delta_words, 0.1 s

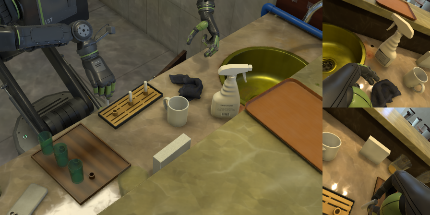R -154 1002 1042, -1 100 0, 63 1 -78, 1, tips 16 35 124, 16 56 126, 7 45 65, -10 42 57, -22 41 52. L 163 1011 1311, -57 59 -58, -81 -28 51, 64, tips 15 -7 124, 24 -86 125, 6 -86 125, -10 -40 66, -21 -39 60. Base. Camera 1153, 2 71 70, 100 -2 0

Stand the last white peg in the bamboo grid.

R right 10 down 12 away 21 ccw 7 close 1t501508498i501492497m500500500r500500500l500500500 L right 0 open 1t500500500i500500500m500501500r500499500l500500499 B500500500
